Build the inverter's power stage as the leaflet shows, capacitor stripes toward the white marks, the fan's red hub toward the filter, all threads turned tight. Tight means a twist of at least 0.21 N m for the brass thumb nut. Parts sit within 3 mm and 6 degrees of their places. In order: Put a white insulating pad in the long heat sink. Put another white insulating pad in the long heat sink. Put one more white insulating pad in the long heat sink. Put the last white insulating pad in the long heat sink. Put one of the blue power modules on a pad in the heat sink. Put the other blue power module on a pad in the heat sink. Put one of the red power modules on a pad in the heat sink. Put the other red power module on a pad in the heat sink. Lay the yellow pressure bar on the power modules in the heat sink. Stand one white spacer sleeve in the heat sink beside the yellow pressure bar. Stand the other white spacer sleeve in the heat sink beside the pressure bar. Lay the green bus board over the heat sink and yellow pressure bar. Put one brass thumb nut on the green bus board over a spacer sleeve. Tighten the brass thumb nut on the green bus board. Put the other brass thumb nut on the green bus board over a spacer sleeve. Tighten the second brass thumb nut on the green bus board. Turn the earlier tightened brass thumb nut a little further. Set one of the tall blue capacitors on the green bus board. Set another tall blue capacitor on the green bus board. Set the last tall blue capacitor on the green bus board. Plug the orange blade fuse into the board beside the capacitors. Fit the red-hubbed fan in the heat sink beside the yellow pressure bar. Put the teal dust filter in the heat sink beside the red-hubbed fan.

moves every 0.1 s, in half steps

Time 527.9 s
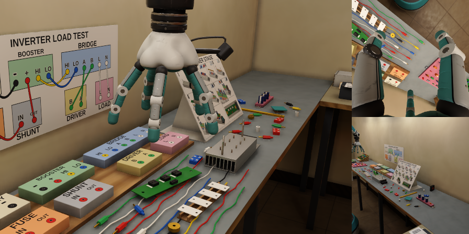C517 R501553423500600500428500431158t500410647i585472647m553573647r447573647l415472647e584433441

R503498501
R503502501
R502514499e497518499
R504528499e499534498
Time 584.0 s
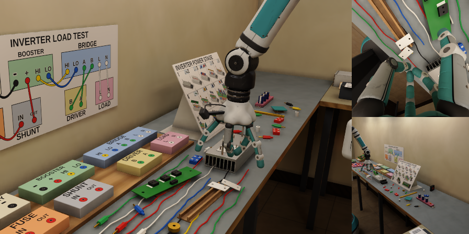C517 R547604511499600500550500586008t500489642i590471645m507510643r492510643l410471645e597456483

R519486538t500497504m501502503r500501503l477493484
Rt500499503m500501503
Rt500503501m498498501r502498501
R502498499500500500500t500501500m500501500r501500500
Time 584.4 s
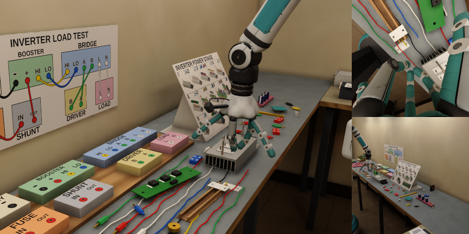C517 R550601518499600500548500587011t500487647i612464630m508511647r492511647l388464630e599456484

Rt500504498i499500501m498497498r502497498l500500501
R502500499t500498500i501500500m501501500r499501500l499500500
R489506494t500494501m503504501r497504501
R474514484500502500500t500490501m505507501r495508501
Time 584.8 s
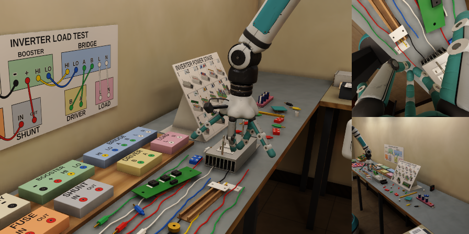C517 R549602518499600500549501587012t500486646i613464629m509512646r492511646l387464629e598456484

R471528464500504500500t500489500m506509500r494509500
R472538446500506500500r495507500
R477544440500506500500l499499499
R479544446500506500500
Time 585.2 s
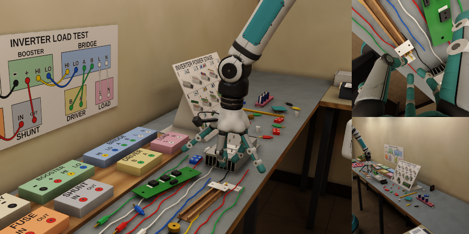C517 R542610508500600500552500586033t500475646i613464629m514520646r486520646l388464630e590461482

R479538463
R482528481
R491514493
hold
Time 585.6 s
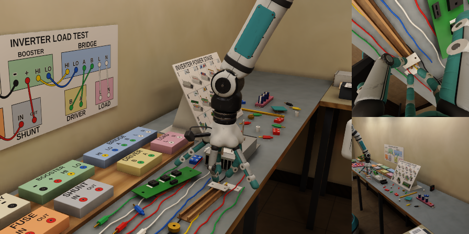C517 R538616503500600500553500585034t500475646i613464629m515520646r486520647l387463629e585465481

hold
hold
R503512501500502500500
R503526503503504501500
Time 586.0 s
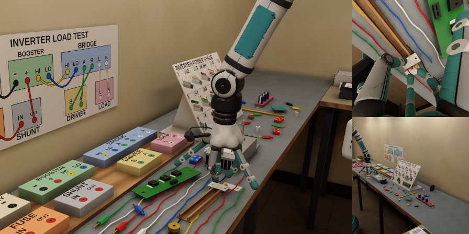C517 R538617503500600500554500584034t500475646i613464629m515520646r486520647l387463629e584466481

R503528503
R502520499
R504510499
hold
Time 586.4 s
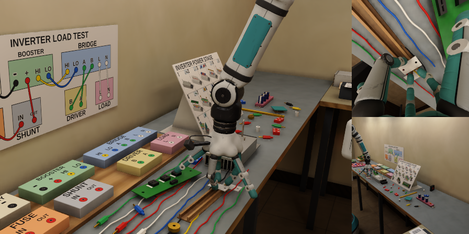C517 R539622503500600501555499584034t500475646i613464629m515520646r486520646l387463629e581469482

R503498501
hold
Rt500501500m500499500r501499500
Rt500505500m497496500r503496500
Rt500508500m495494500r505493500
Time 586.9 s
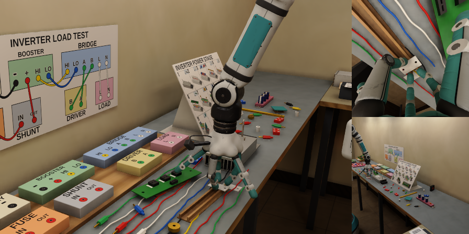C517 R539622503500600501555499584029t500478646i613464629m513518646r487518647l387463629e581469482

Rt500510500m494492500r506491500
Rt500508500m494491500
R502500499t500501498i499500501m500499498r501499498l501500500
Rt500504496i496501504m499497496r502496496l503501503
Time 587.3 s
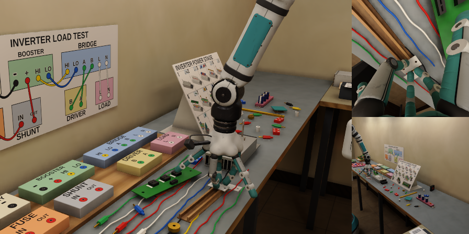C517 R539622503500600501555499584019t500483648i613464629m510515648r490515648l388463630e582469482

Rt500507495i494501505m498495495r503494495l506502505
Rt500507496i493502506r503494496l506502505
Ri494502505l506502505
Ri494502505m498495497l506502505
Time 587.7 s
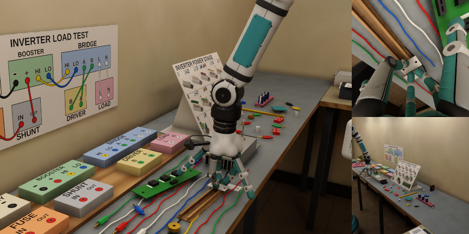C517 R539622503500600501555500584020t500482646i605466636m510515646r491515646l395466636e581469482

Ri494502505l506502505
Ri495502504l506502504
R503496501
R504486505
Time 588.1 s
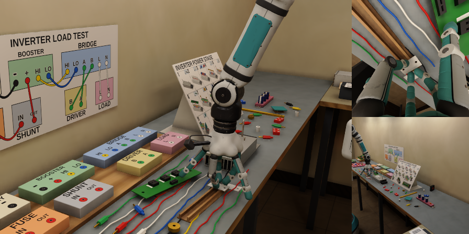C517 R539622503500600501555500584020t500482646i600468640m509515645r491515646l402468641e582469482

R508470510l504502503
R517458526l505502503
R523450542
R532438559l501500500
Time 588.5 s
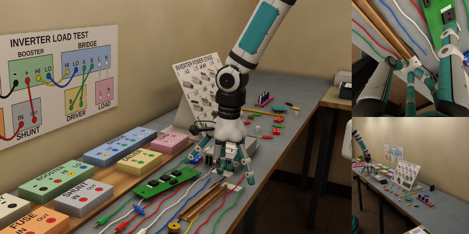C517 R542613510499600501554500584020t500482646i599468640m509515645r491515646l407470643e587464483

R535428568l502500501
R537426573
R538430575
R537438582
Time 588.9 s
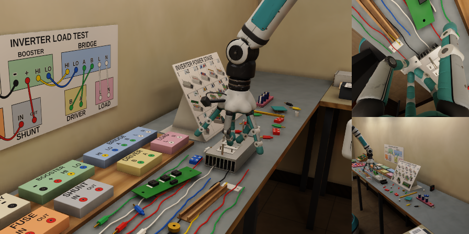C517 R550597526499600501555500584020t500482646i599468640m509515645r491515646l408470644e599456486

R533450590499500498500
R529476596499498498500
R526502599502496499500
R524528598502492499500
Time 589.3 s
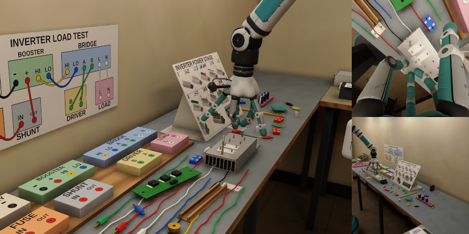C517 R555594547500600500553500585020t500482646i599468640m509515645r491515646l408470644e604458494

R519546593502490499500
R515558582503490501500
R512558568503492501500
R510548548503494501500
